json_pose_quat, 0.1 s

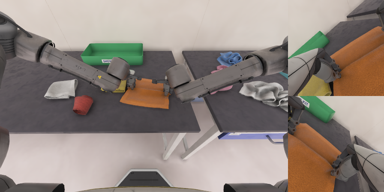R 569 -129 18, 0 0 -100, 99 -16 0, 2, tips 16 36 134, 25 52 135, 4 55 136, -11 51 131. L 615 71 19, 1 0 -100, -99 16 -1, 0, tips 17 -40 135, 25 -54 136, 3 -59 136, -11 -52 132. Base. Head 0 49. Camera 132 0 483, 66 0 -75, 0 -100 0
{"right": {"position": [0.569, -0.129, 0.018], "rotation": [0.000, 0.761, 0.649, -0.003], "gripper": 0.002, "thumb": [0.016, 0.036, 0.134], "index": [0.025, 0.052, 0.135], "middle": [0.004, 0.055, 0.136], "ring": [-0.011, 0.051, 0.131]}, "left": {"position": [0.615, 0.071, 0.019], "rotation": [0.002, -0.650, 0.760, -0.003], "gripper": 0.000, "thumb": [0.017, -0.040, 0.135], "index": [0.025, -0.054, 0.136], "middle": [0.003, -0.059, 0.136], "ring": [-0.011, -0.052, 0.132]}, "base": [0.000, 0.000, 0.000], "head": [0.001, 0.850]}

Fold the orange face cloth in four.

{"right": {"position": [0.569, -0.129, 0.015], "rotation": [-0.001, 0.761, 0.649, -0.004], "gripper": 0.000, "thumb": [0.022, 0.080, 0.111], "index": [0.018, 0.029, 0.123], "middle": [0.006, 0.041, 0.128], "ring": [-0.011, 0.051, 0.132]}, "left": {"position": [0.615, 0.072, 0.015], "rotation": [0.000, -0.650, 0.760, -0.001], "thumb": [0.023, -0.085, 0.110], "index": [0.019, -0.029, 0.122], "middle": [0.005, -0.044, 0.128]}, "head": [0.002, 0.849]}
